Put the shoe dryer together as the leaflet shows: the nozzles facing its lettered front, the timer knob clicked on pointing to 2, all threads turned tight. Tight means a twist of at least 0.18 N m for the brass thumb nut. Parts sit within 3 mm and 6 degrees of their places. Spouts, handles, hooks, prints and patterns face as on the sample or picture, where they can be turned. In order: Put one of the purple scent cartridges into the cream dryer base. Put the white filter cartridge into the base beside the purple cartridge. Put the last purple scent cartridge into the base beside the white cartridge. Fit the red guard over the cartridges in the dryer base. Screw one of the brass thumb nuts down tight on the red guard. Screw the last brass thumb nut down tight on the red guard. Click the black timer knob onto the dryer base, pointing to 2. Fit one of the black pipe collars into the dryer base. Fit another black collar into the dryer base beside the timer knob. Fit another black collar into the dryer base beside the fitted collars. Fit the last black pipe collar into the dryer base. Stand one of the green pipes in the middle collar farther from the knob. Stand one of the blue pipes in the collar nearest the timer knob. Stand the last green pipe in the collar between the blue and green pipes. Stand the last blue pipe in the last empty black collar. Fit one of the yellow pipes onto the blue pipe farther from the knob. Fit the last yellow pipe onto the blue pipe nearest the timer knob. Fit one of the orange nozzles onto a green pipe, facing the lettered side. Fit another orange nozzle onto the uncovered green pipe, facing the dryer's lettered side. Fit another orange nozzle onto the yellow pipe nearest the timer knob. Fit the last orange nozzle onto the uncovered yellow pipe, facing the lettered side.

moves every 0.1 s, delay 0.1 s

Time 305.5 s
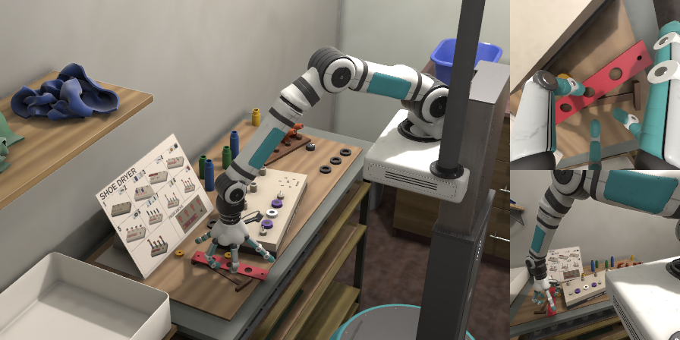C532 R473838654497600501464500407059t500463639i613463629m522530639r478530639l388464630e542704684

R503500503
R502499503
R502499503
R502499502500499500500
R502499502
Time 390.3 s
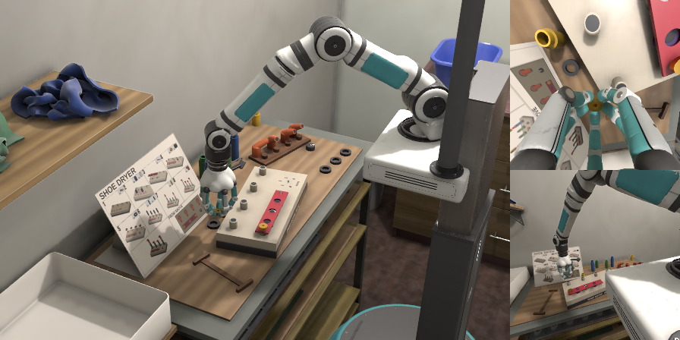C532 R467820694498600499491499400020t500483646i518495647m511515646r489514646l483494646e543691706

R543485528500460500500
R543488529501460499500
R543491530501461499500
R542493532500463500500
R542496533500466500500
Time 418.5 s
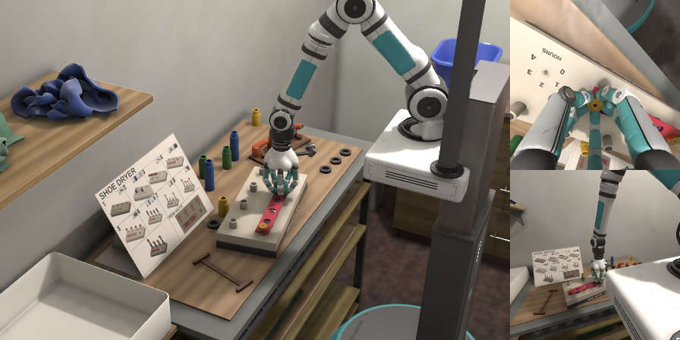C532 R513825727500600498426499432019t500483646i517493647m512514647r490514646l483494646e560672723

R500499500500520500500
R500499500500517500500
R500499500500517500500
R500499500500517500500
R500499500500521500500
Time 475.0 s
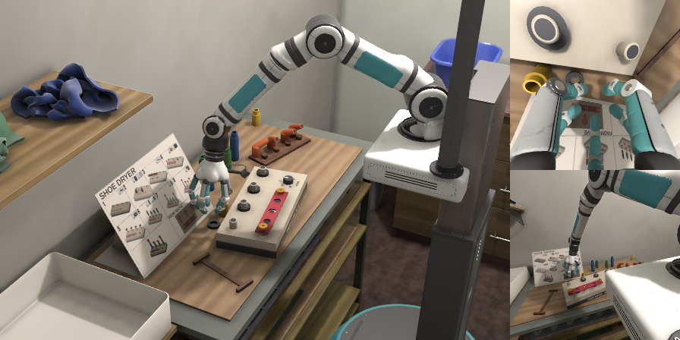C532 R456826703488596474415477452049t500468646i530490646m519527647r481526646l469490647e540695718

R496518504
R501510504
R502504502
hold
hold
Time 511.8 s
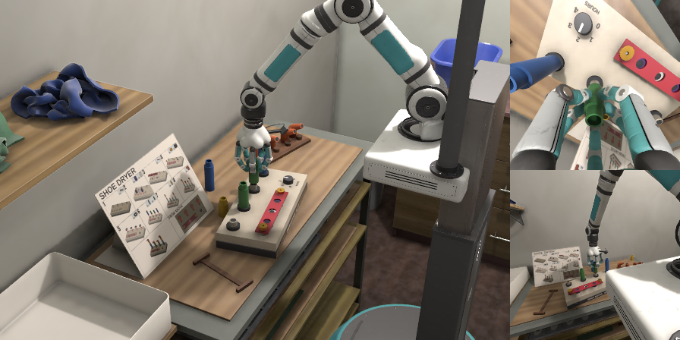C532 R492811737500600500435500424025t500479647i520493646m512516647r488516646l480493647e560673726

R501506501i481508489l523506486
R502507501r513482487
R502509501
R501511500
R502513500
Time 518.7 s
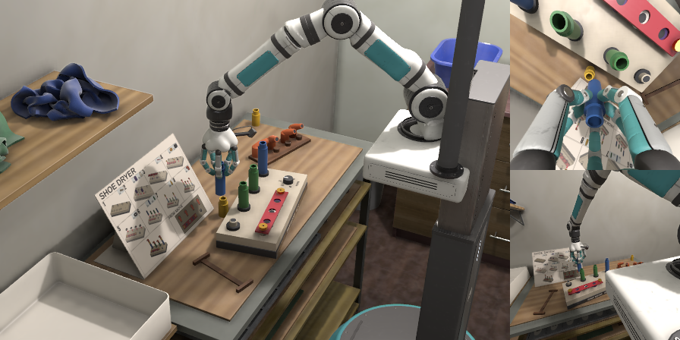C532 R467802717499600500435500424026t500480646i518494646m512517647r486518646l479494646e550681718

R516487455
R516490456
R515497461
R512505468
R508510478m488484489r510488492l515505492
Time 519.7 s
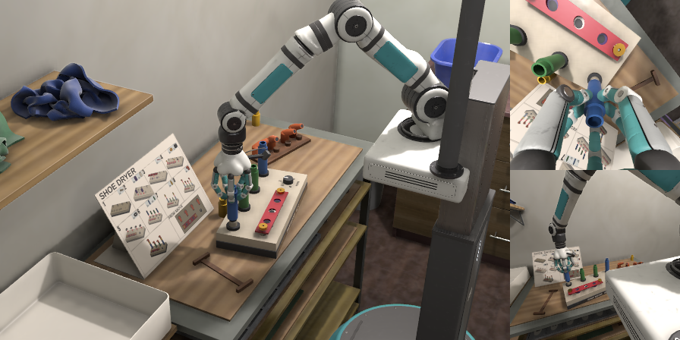C532 R476804688500600500435500424026t500480646i518494646m512517647r487518646l479494646e555677704

hold
hold
hold
R502498501
Rt499514493r510489493
Rt499514493m487483488
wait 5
R501501501t499517491i481506489m484480485r513485490l519507490
R502504501499500499500t499517490i480506488m484479484r514484489l519507489
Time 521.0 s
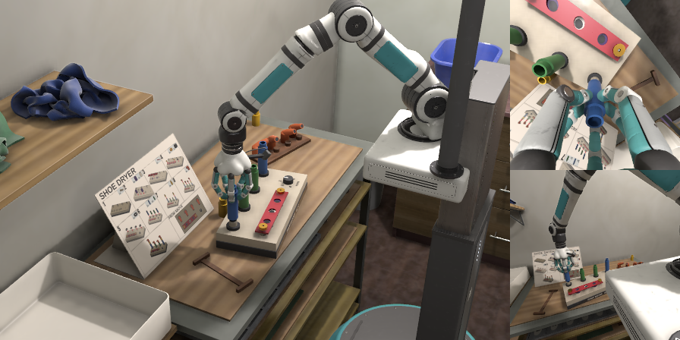C532 R476804688500600500435500424026t500480646i518495646m511517647r487518646l479494646e555677704

R502506501t499517490m484479483l520507489
R501507501t499517490i480506488r514483488
R501509500
R502511500
R503514501t499517491
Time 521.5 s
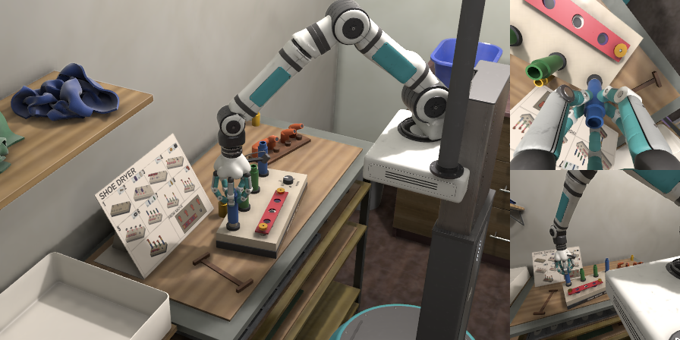C532 R476807688500600499435500424026t500481646i518495646m511517647r486518646l479494646e553679704

R503515501t499517491m484479484r514484489l520506489
R503515501t500515492i479506487m486479486r513482488l521505488
hold
R503507501
R503503501
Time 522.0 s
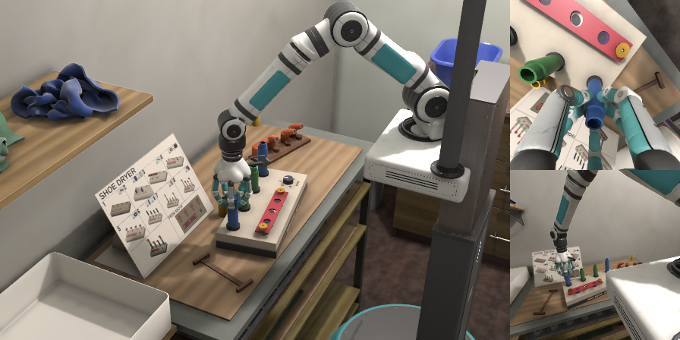C532 R476810688500600499435499424025t500481646i517495646m511517646r486518646l479494646e552681704

R503502501
hold
hold
R503507501t500520488i473508482m483474481r517478483l527508483
R503512501t500521487i472508480m482473479r518477481l528508481
R503515501
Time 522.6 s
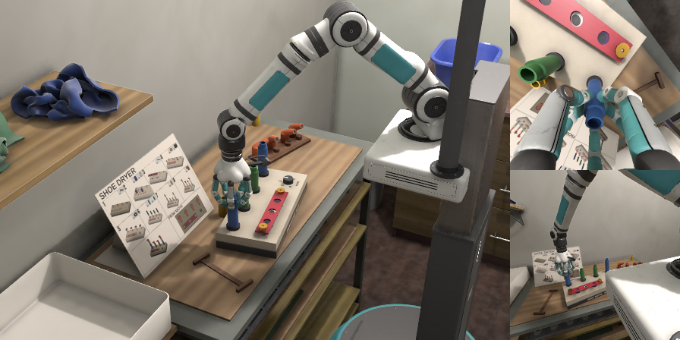C532 R476810688500600499435499424025t500481646i517495646m511517646r486518646l479494646e552681704

R503517501l528508481
R503516501
hold
R502511501
R502507501
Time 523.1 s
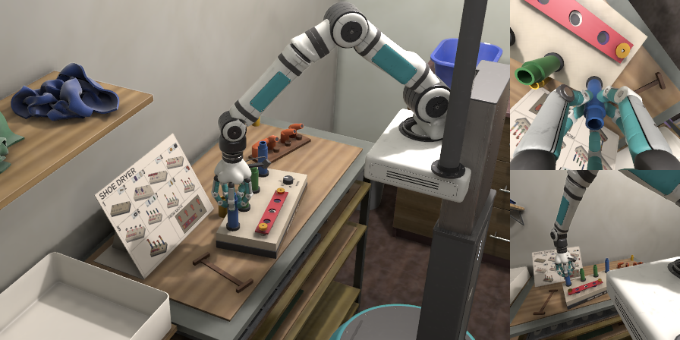C532 R476811688500600499435499424025t500481646i517495645m511517646r487517645l479494645e551681704

R502503501
R502499501
hold
hold
R502499501t500517491i478507486m485479485r514482487l522506487
R502498501t500506497i492502496m495492496r505493496l508502496
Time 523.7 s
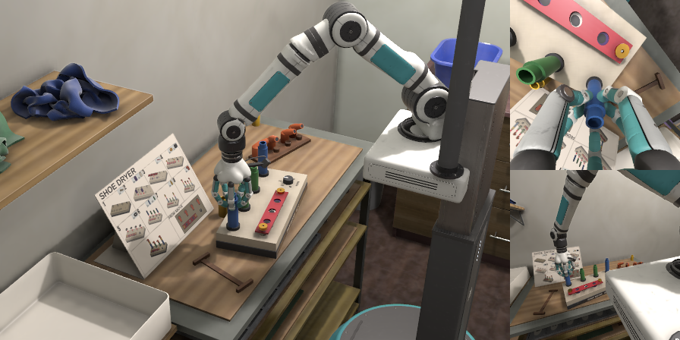C532 R476811688501600499435500424025t500481646i518495646m511517646r486518645l479494645e552681704

Rt500499500i500499500m500499500r500499500l501500500
Rm500500499r500501500l500500499
Rt500500499i500500499m500500499l500500499
Rt500500499i500500499m500500499r500500499l500500499
hold
R501494501t500497500i503499500m502502500r498502500l497499500
R501486501t500494500i507498500m504504499r497504500l495498500
R501476504t500495501i506498501m504504500r497505501l495498501
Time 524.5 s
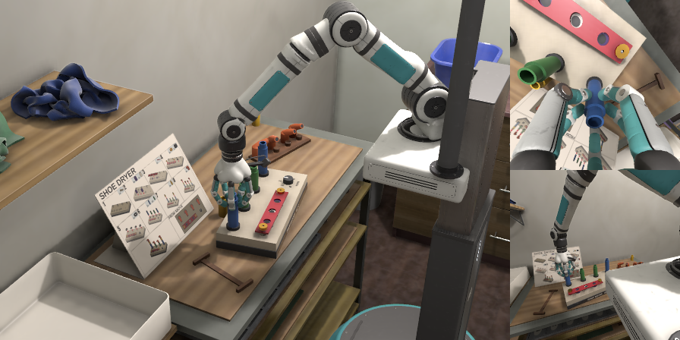C532 R476810688501600499435500424032t500478646i520494646m513519647r485520646l476493645e552680704

R500468508500501500500m502502500r499503501l498499501
R498470514500503500500r500500501l500499501
R496479521500506500500t500499500r501499500
R494494530500509500500l501500500
R491506539501513500500r501499500
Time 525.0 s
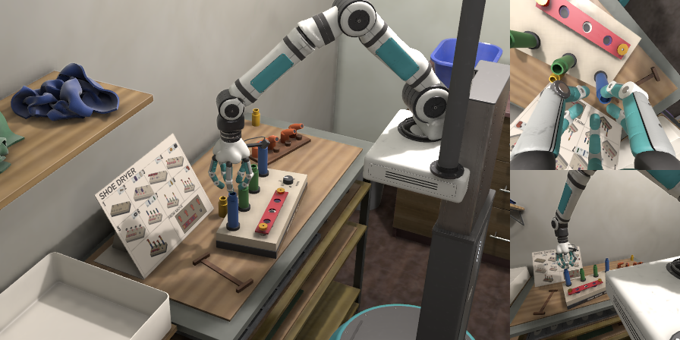C532 R475796694500600499431500428040t500473647i526492647m517522646r483524647l473491646e557675708

R489514544501517500500
R488517545500519501500
R490523540500518501500
R493529532501516500500
R496533522501513500500
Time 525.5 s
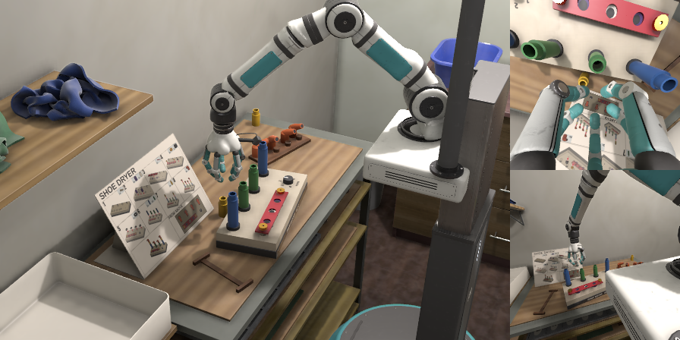C532 R469804717500600499412500452040t500472646i526492647m517522646r483523647l473491646e551680717

R498534513500510501500
R500529506500507501500
R501521503
R501511501
R501504500
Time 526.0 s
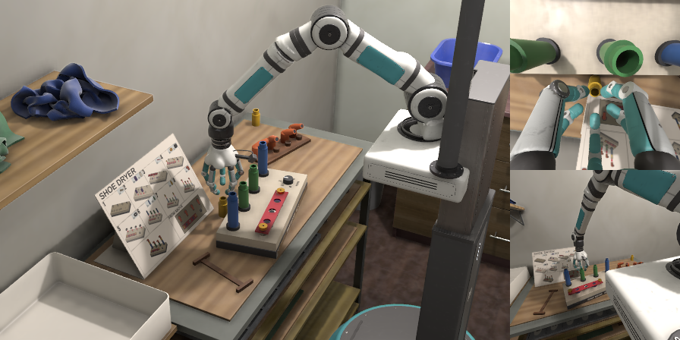C532 R467821724500600500405500467040t500472646i526492647m517522646r484523647l473491646e543690721

hold
hold
hold
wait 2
R502508501t500503500i496501500m498498500r502497500l503501500
R502518501t500505500i495501500m497497500r503496500l504501500
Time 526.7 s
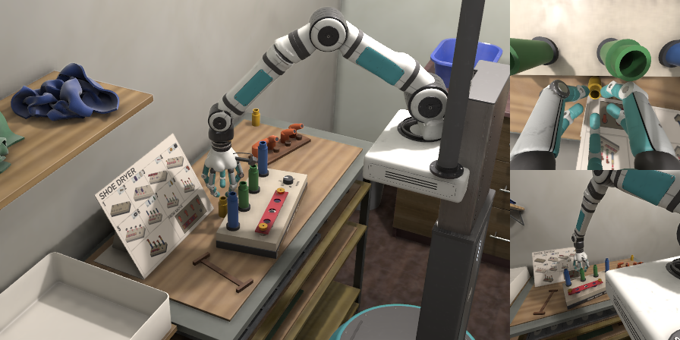C532 R467823724500600500406500467040t500472646i526492647m516522646r484523647l473491646e543691720

R501520500i495501500m497497500r503496500l504501500
R501515500t500505500i495501500m497496500r503496500l505501500
R502509500t500505500i495502500m498496500r503496500l504502500
Rt500505500i495502500m498496500r503496500l505502500
Rt500505500i495502500m497496500r503496500l505502500
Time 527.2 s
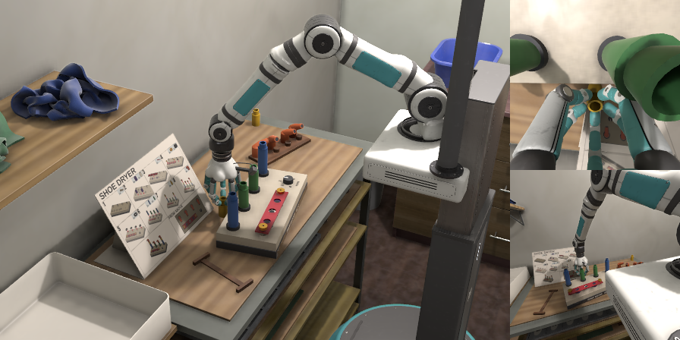C532 R467832724500600500406500467025t500480647i519494647m513517646r488517647l479493647e539696721

R501499501t500505500i494502500m497496500r503496500l505501500
Rt500500499i499500499m497496500r500499499l505502500
Rt500503498i495501497m498497498r503495497l504501498
R501499500t500508496i488504493m494492494r507490494l510503494
R501492500t500512494i483506490m491488491r511486491l515505490
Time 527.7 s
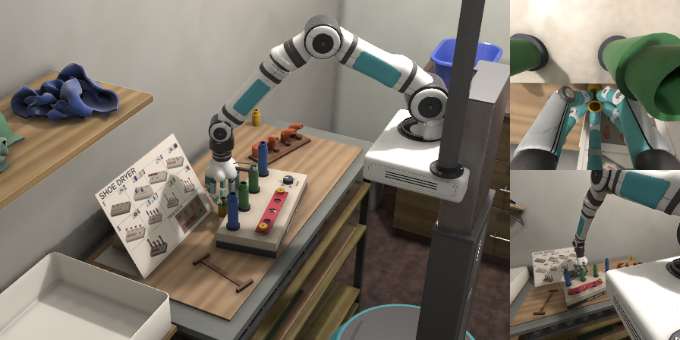C532 R467831724500600500406500467020t500482647i517495647m511514647r489515647l483494647e539696721

R501483499t500512494i482506490m490487491r511485490l517505490
R502470495l516505490
R502458491
R501453484
R501453478
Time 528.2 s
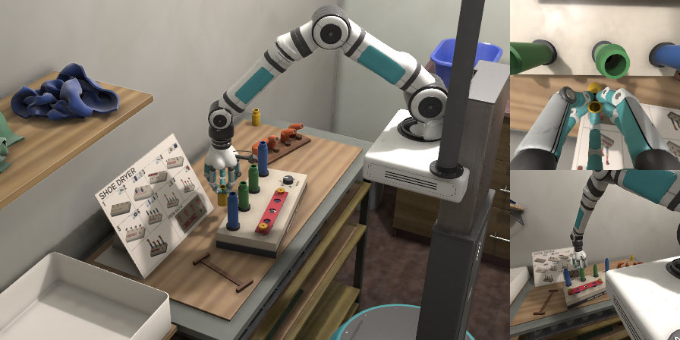C532 R467817721499600500405499467018t500484646i515495647m510514646r490514647l484495646e544689719

R503455473
R504455472
R507456471
R510458470
R514464468
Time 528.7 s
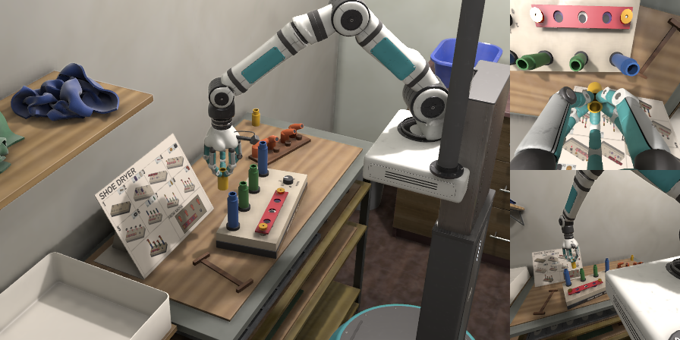C532 R469792705499600500406500467018t500484646i515495647m510514646r490514647l484495646e555677713

R516471468
R515482471
R512492477
R508503485
R505509492
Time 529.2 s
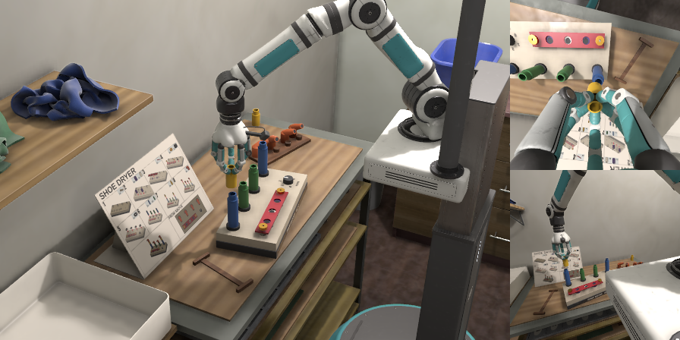C532 R476782690500600500406500467018t500484646i515495647m510514646r490514647l484495646e564670707

R503507497
R502502500
hold
hold
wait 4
R501502500t500514492i479507486m488484488r512482487l520505487
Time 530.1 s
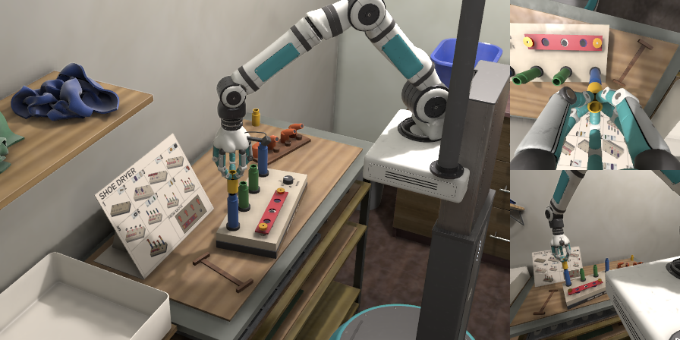C532 R476785688500600500406500467018t500484646i515495647m510514646r490514647l484495646e563670706

R500505500t500515491i478507485m487483487r513481486l521506486
R500506500i477507485
R501507500
R502509500500500500500
R502510500
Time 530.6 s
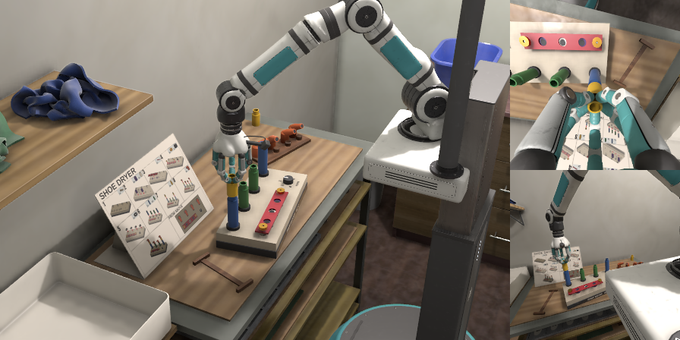C532 R476788688500600500406500467018t500484646i515495646m510514646r490514646l484495646e561672706

R502513501
R503515501
R503514501
hold
R502504501
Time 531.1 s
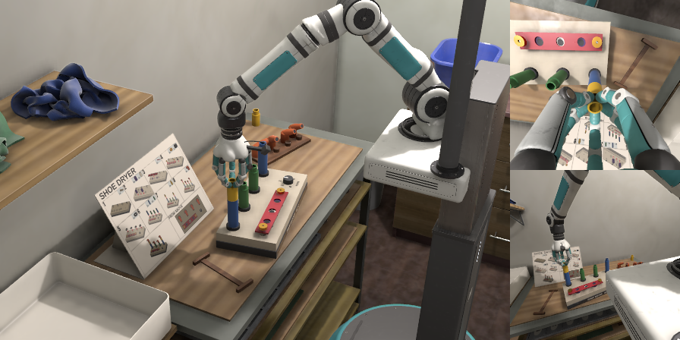C532 R476792688500600500406500467017t500484646i515495646m510513646r490514646l484495646e559673705

R502500501
hold
R502500501
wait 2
Rt500508496i488504494m493491494r507490494l511504494
R502499501t500501500i499500500m500499500r500499500l501500500
Rt500499500i501500500m500501500r500501500l499500500
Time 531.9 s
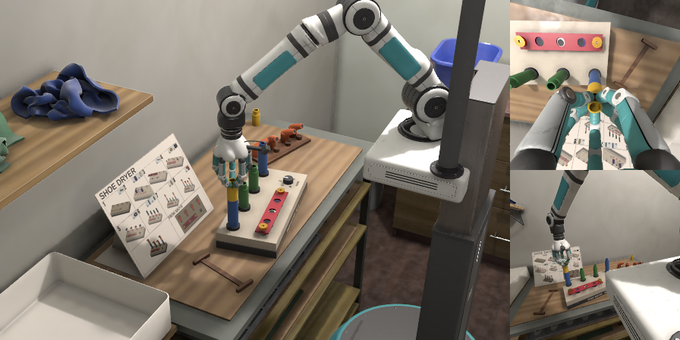C532 R476792688500600500406500467018t500484646i515495647m510514646r490514647l483495646e560673705

hold
Rt500499499i500500499m500500499r500500499l500500499
Ri501500499m500500499r499500499l499500499
R502499500i500500499l500500499
R502493502t500497500i503499500m502503500r498503500l497498500
R502486506t500493500i508497500m505507500r495506500l493497500
R504482518t500489501i511496500m507509500r494508500l490496501
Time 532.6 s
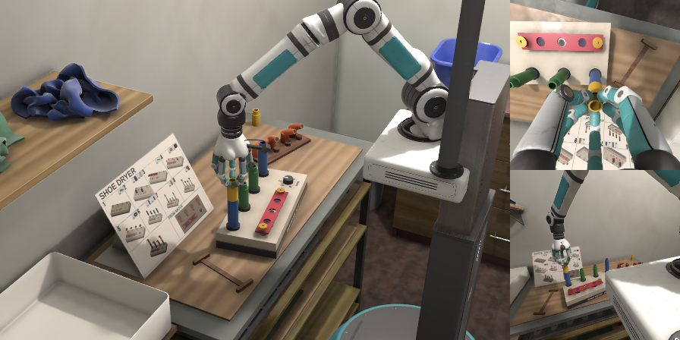C532 R476790689500600500406500467026t500480646i519494646m512517646r487517646l480494646e560673706

R507482532t500490501i510496500r495507500l491497501
R509487544m503504501
R510494551501500500500
R510500553501500501500
R510503553501500501500
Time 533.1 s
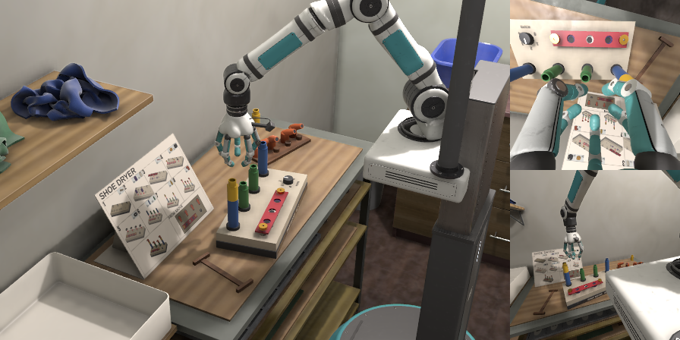C532 R480784710500600500406500467047t500469647i530490646m518525647r482525646l470490647e566667713

R510505554502500501500
R509507554502500501500
R508508554502500501500
R507508554502500501500
R506509553502500501500
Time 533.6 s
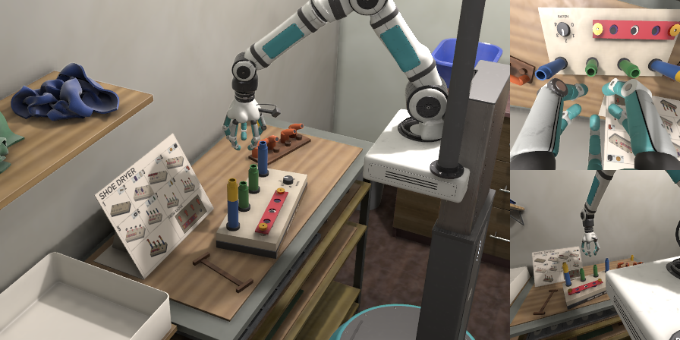C532 R485788740498600502406499467047t500469647i530490646m518525647r482525646l470490647e568666724

R505510553502500502500
R505510553502500502500
R504510553502500502500
R504510553502500501500
R504511554502500501500
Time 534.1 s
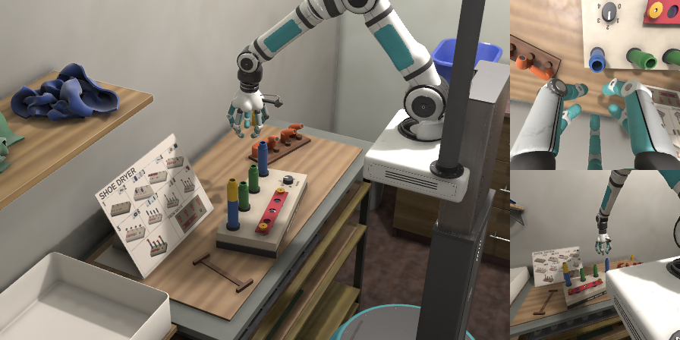C532 R487794769495600505406497467047t500469647i530490646m518525647r482525646l470490647e566670735

R503510554502500502500
R503510553502500502500
R504510553503500502500
R504511553
R505510553502500502500
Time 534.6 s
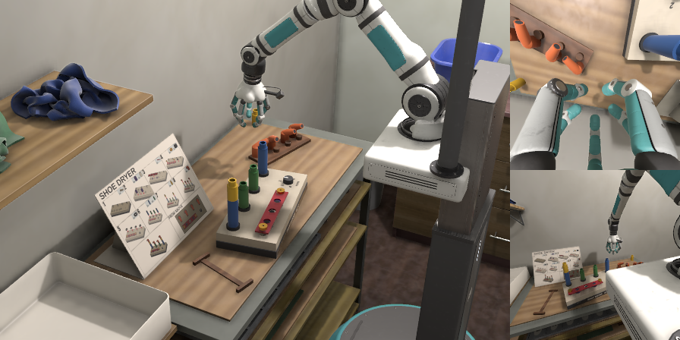C532 R489801799493599508406496467047t500469647i530490646m518525647r482525646l470490647e563677749

R505510553502501502500
R506510553502501502500
R507510553502500501500
R508510553502500501500
R508510552502500502500
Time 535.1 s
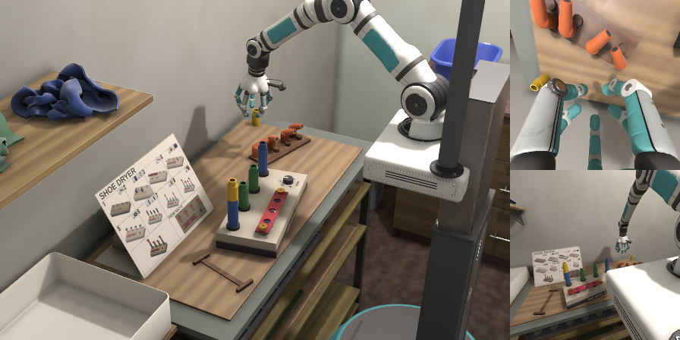C532 R492807829491599511406495467047t500469647i530490646m518525647r482525646l470490647e562688763

R508510552502500502500
R509511552502500501500
R508514551502500501500
R507517549
R506520542502500501500
